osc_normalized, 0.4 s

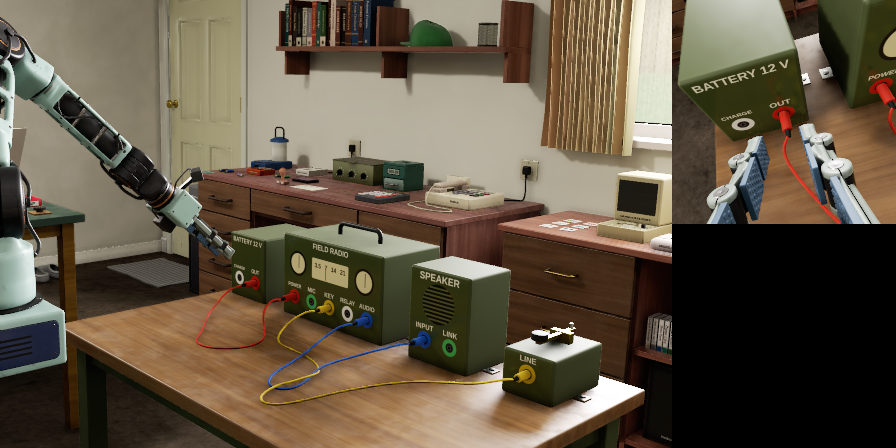R 620 274 139, 73 -1 -68, -1 -100 1, 32. Base. Camera -381 -1200 541, 66 73 -19, 74 -67 2

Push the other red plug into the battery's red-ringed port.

[-0.006, -0.002, 0.008, 0.000, 0.000, 0.000, 0.53, 0.000, 0.000, 0.000]
